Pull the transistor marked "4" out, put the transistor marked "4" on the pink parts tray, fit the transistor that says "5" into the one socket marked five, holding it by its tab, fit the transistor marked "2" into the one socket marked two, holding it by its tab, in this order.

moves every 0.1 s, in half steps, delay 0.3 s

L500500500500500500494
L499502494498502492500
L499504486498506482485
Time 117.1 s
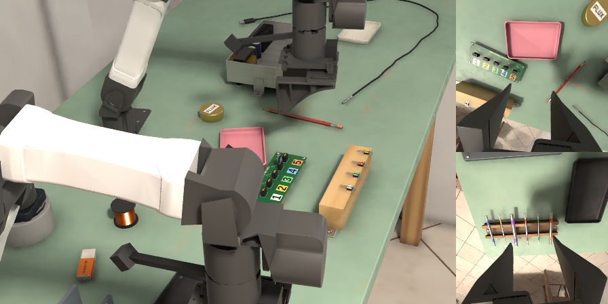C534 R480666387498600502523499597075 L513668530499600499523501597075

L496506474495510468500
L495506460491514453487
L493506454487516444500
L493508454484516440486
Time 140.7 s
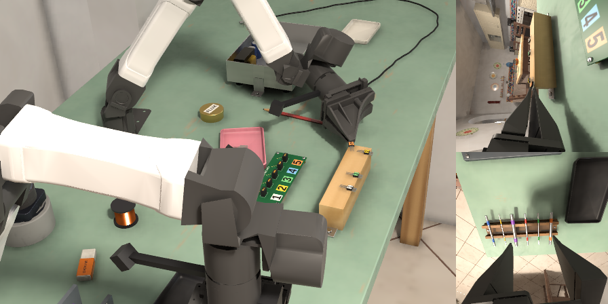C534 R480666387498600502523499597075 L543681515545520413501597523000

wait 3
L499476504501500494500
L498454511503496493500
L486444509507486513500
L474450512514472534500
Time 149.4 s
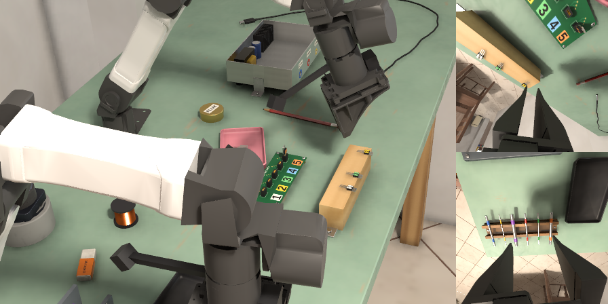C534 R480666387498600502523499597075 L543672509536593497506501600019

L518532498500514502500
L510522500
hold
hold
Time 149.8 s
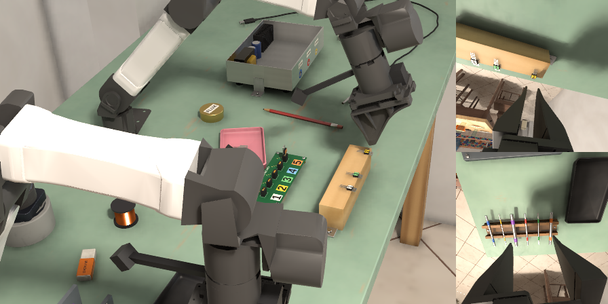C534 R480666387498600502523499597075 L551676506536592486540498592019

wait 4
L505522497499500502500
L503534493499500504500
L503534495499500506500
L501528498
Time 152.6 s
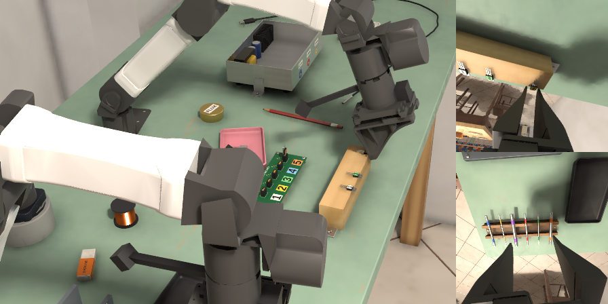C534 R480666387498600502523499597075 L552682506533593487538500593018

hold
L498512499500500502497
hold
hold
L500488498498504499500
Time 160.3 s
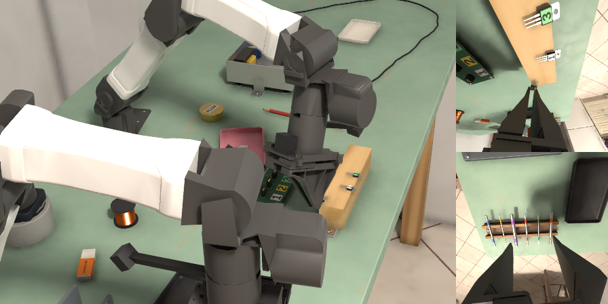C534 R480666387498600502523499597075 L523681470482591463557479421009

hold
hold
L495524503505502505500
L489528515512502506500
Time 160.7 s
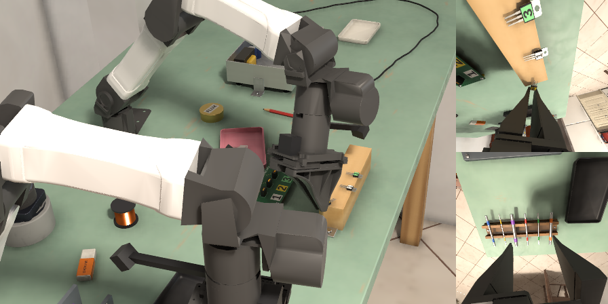C534 R480666387498600502523499597075 L524681468484591461557475421009

L490524517512500506500
hold
hold
hold
hold
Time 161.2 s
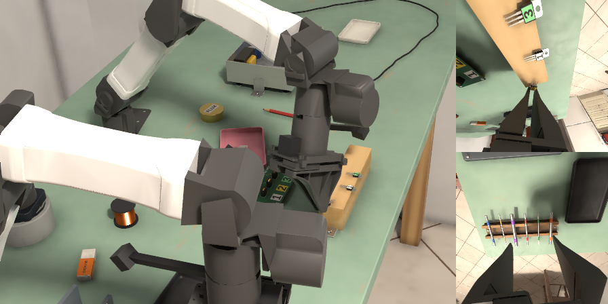C534 R480666387498600502523499597075 L524681468484591462556476421009

hold
hold
L483520524514500509500
L476516530517500510500
L477516526
L483516524
hold
hold
L481516523
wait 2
L478516528515500511500
L473516533517500512500
hold
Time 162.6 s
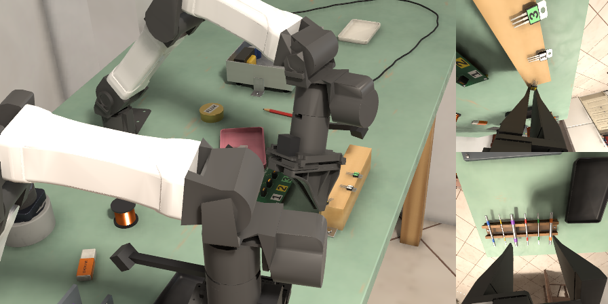C534 R480666387498600502523499597075 L523681469483591463556479420009

L477516526
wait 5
L479516523
L478516522512500509514
hold
L481516523512498509500
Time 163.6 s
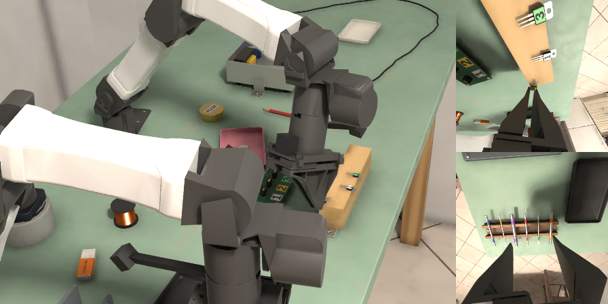C534 R480666387498600502523499597075 L522681470482592465556481420009

hold
hold
hold
hold
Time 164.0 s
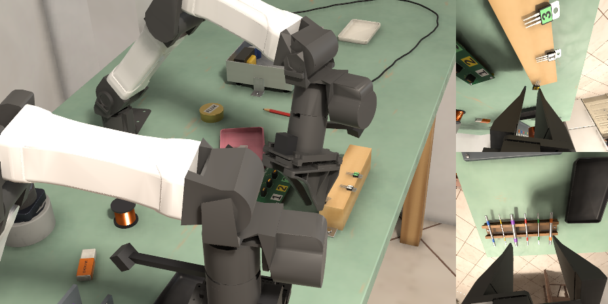C534 R480666387498600502523499597075 L521682471480592466557482420023

hold
L491514514
hold
hold
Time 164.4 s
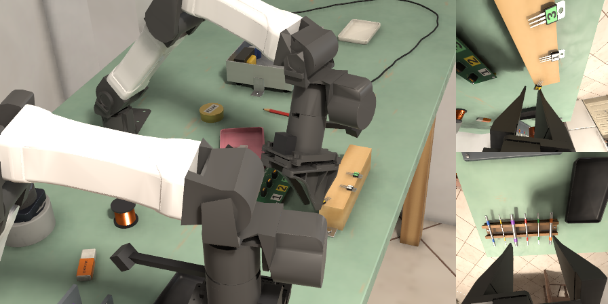C534 R480666387498600502523499597075 L521682471480592466557483420023

L489512505503506505500
L485506497497512503500
L483486490495510497500
L485466489499502486500
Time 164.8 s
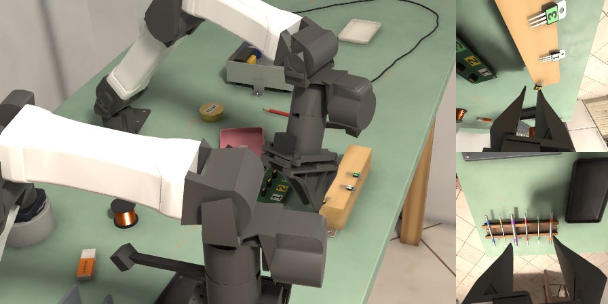C534 R480666387498600502523499597075 L520682472479592467556484419023

L491452488508492463500
L495452489515482443497
L500464490515472433500
L503476495511466432500
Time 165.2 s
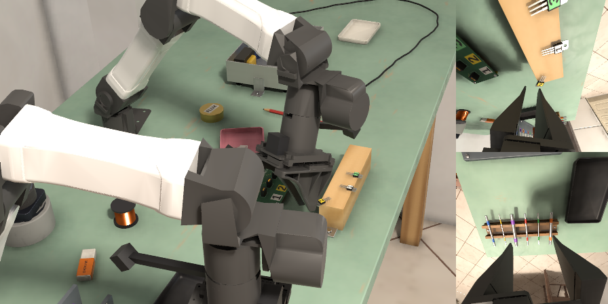C534 R480666387498600502523499597075 L518679470487594469553480418023

L502486501505460433500
L503490503499458434500
L502490501491458436500
L502488501483456436497
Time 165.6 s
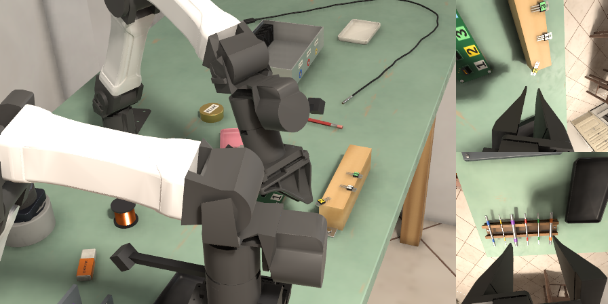C534 R480666387498600502523499597075 L518676469535592480558462427020

L502488501475456436500
L502492500471456437500
L504506499467454440500
L501522504467456446500
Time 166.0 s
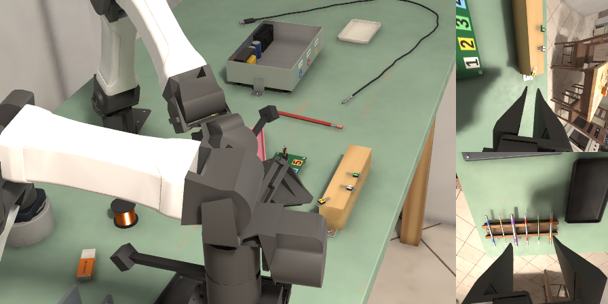C534 R480666387498600502523499597075 L519675469574566490554432450017

L500532510471464455500
L501534512480472468500
L504534509492484483500
L504530507
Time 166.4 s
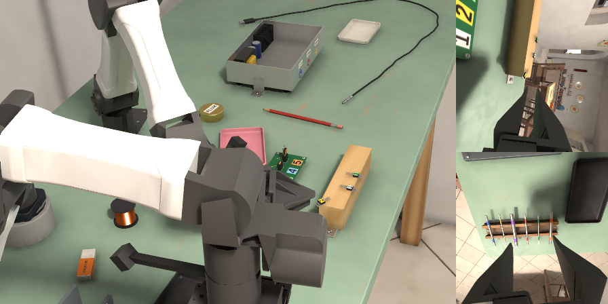C534 R480666387498600502523499597075 L520675469594533504533407482017

L500520502
hold
hold
hold
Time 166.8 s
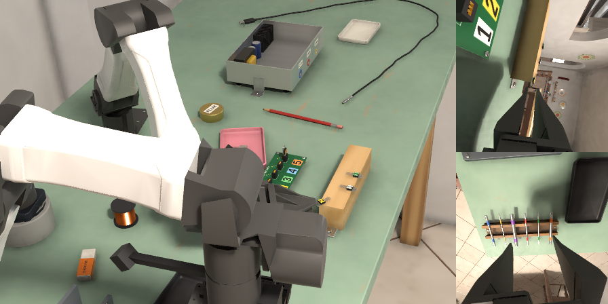C534 R480666387498600502523499597075 L521679470596526509527404489017

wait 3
L509512510506498499500
L514510515506496499500
L514510517
L511510514504496501500
L507512511
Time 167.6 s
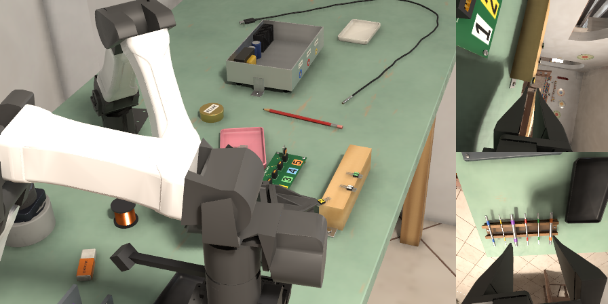C534 R480666387498600502523499597075 L522679471596525509526404488017

hold
hold
hold
hold
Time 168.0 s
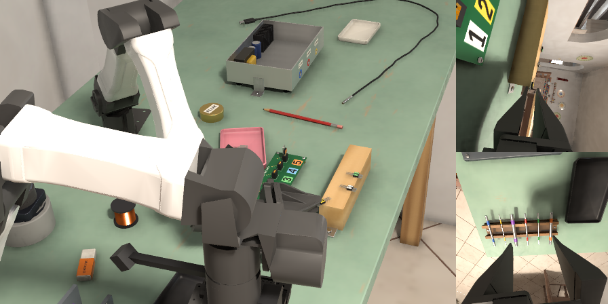C534 R480666387498600502523499597075 L524679472596525511526404488017

hold
hold
L502506501493496497500
L502502500485496495500
L502500500487496497500
L502502501493498497500
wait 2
L500502502
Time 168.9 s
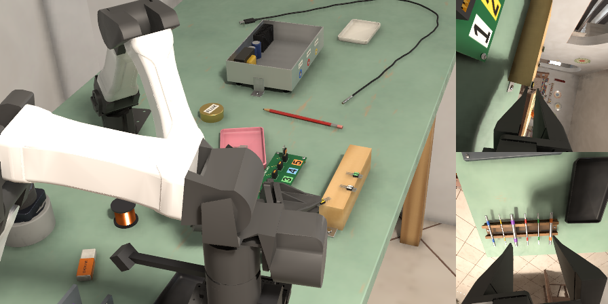C534 R480666387498600502523499597075 L523679472596524510525403495017

hold
hold
L500502502498498500500
hold
L500502502498498500500
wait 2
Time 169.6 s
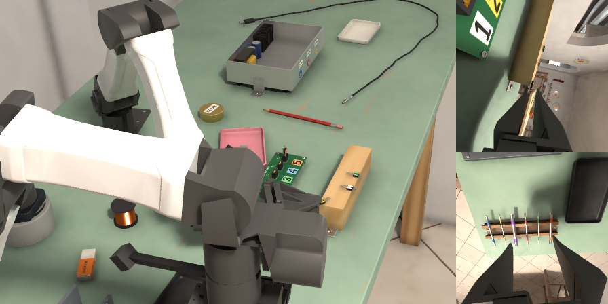C534 R480666387498600502523499597075 L524679472597524510525403497017

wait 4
L500498502504500499500
L500496502506500501500
hold
hold
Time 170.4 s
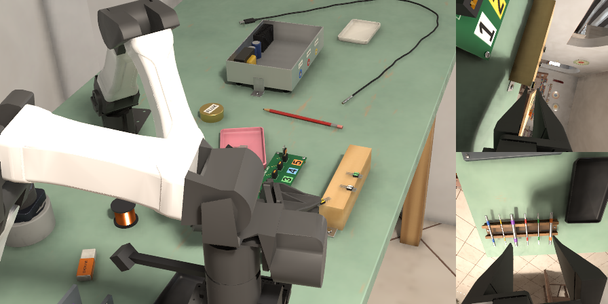C534 R480666387498600502523499597075 L523679472597524510525403497017

L502498501502500500500
hold
L500498500
L500498500
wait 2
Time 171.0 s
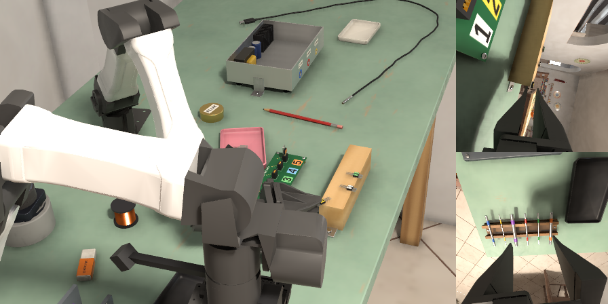C534 R480666387498600502523499597075 L523679472596524510525403495017

hold
L500498500
L500498500498500499500
L502498501
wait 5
L500498502500498500483
hold
hold
hold
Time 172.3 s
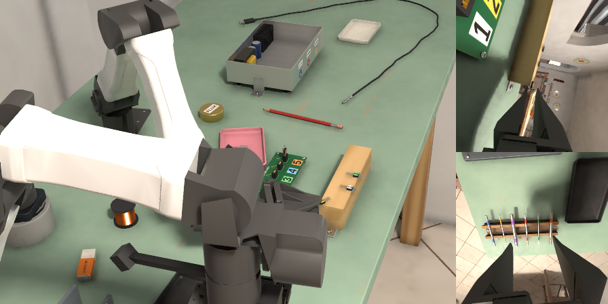C534 R480666387498600502523499597075 L524679472597524510525403495016

hold
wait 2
L497470497495500497500
L491446496492504500500
L483438508500516516500
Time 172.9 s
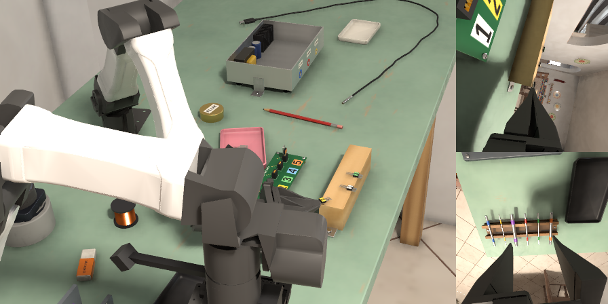C534 R480666387498600502523499597075 L523679472596524510525403495000

L472450521511530538500
L467470534519538555500
L467488543520538561500
L470502554517534566500
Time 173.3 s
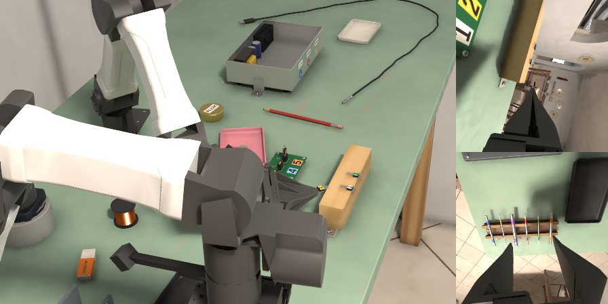C534 R480666387498600502523499597075 L521670473594535501535407490000

L467508559514534569500
L467502553504532571500
L471492544494530569500
L474486539483526568500
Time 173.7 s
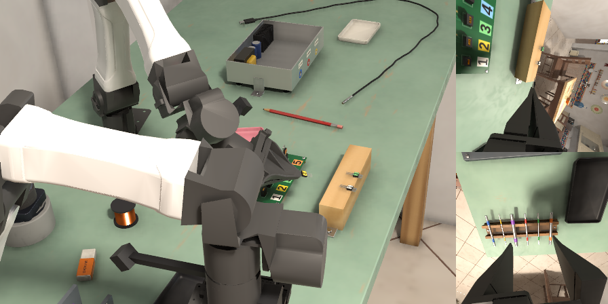C534 R480666387498600502523499597075 L515671481568572486565432467000

L474488539476524565500
L475492541470518565500
L476498538465514562500
L482512529469508552500
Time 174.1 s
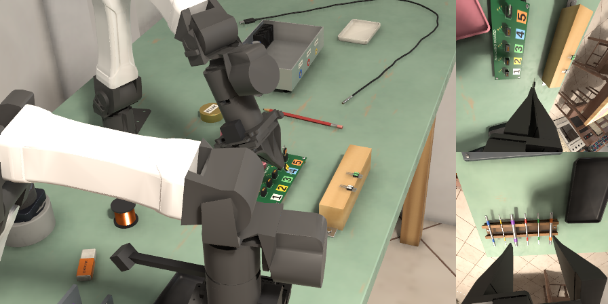C534 R480666387498600502523499597075 L510672490523593471583466456000

L485528522479504544500
L491532514490500529500
L497526505498500517500
L500514500
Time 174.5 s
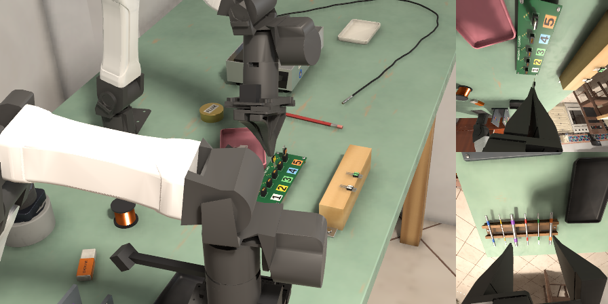C534 R480666387498600502523499597075 L505674496487587453589489455000

hold
hold
hold
hold
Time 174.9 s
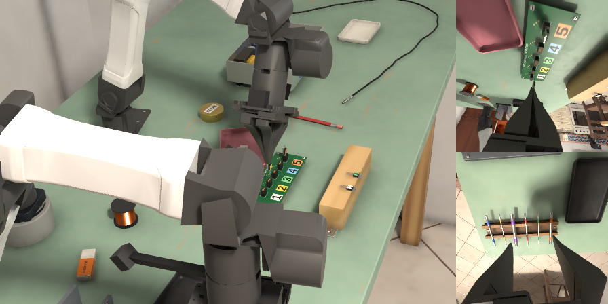C534 R480666387498600502523499597075 L505678497482586452589494456000

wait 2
L500510502501498506500
L499516504502496508500
L499512504501496506500
L500506502501496504500
hold
L500504502
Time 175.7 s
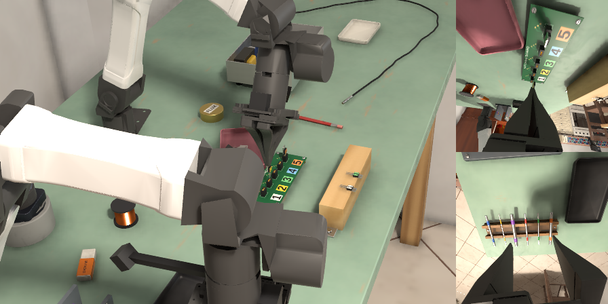C534 R480666387498600502523499597075 L505679498481586453590496457000

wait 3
L498516500501500506500
L496524501504500507500
L496520501
hold
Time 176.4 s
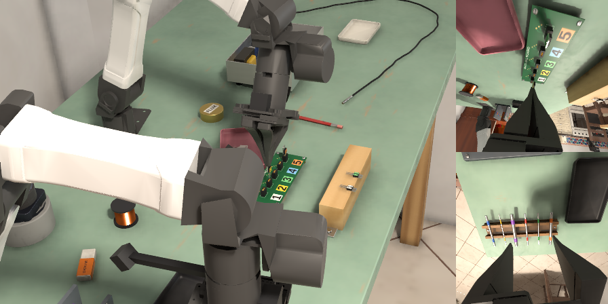C534 R480666387498600502523499597075 L504680498480586453590498457000

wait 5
L496516507504502501500
L493522512506504499500
L487538522511504502500
L483552531518502506500
L478560536521500510500
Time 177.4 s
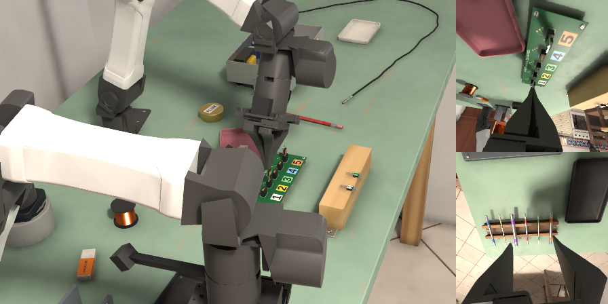C534 R480666387498600502523499597075 L504681497479586454590499456000

L475566541526500513500
L473566541
hold
hold
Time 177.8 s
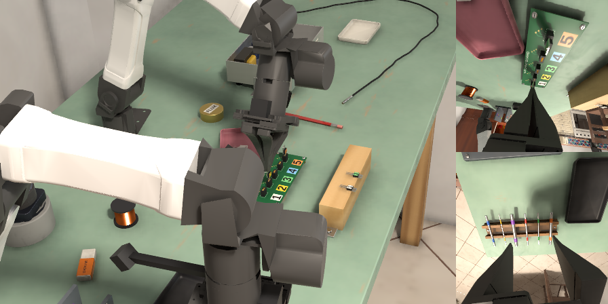C534 R480666387498600502523499597075 L504682498480587454589498455000

hold
hold
L484548528519500510500
L490534517514500507500
L483548524519500510500
L476566538524500515500
L470578546529500518500
L462586550533502519500
L463588554534500521500
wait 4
L477556532527500510500
L489534515523500503500
L485546522528500506500
